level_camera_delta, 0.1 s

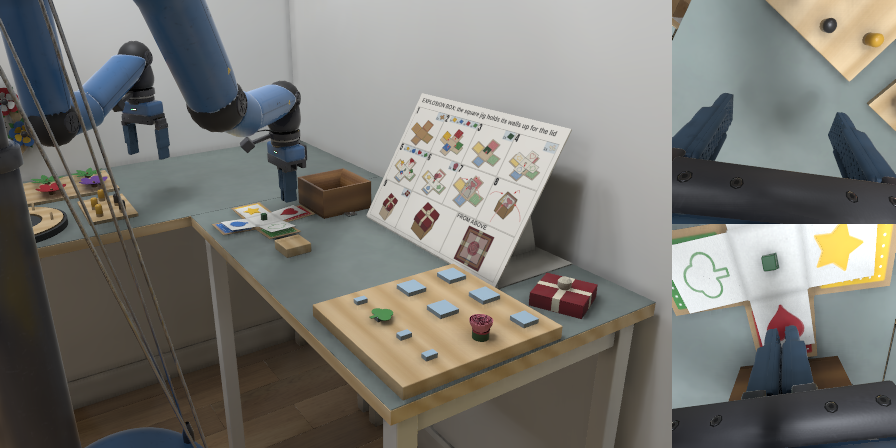R -123 484 1390, 0 100 0, -53 0 85, 6. L -471 405 1520, 0 100 0, -86 0 51, 94. Base. Camera 533, -1 37 93, 100 3 0

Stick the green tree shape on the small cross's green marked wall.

R509473472500501500537 L500500499 B500500500
